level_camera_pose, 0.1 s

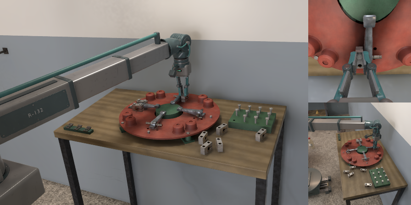R 77 570 1362, 0 100 0, -90 0 44, 12. Camera 1468, -4 41 91, 100 9 0
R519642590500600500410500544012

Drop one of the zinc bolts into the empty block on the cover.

R519642590500600500410500544022
